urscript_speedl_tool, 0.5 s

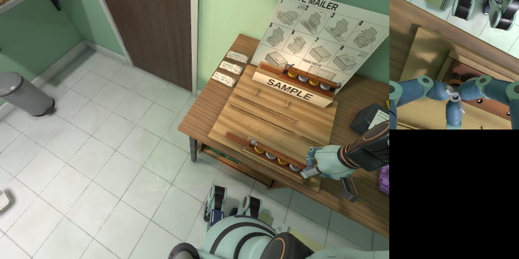R 386 541 97, 0 100 -1, -84 0 54, 12, tips 0 -14 133, 12 7 133, -12 7 133. Base. Camera 615, 0 91 41, 100 0 0

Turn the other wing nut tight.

speedl(in_tool([0.002, -0.001, 0.001, 0.00, -0.01, 1.88]), a=5)
rq_move(242)
set_thumb([0.000, 0.011, 0.000])
set_index([0.006, 0.003, 0.000])
set_middle([-0.006, 0.005, 0.000])
set_base([0.000, 0.000, 0.000])
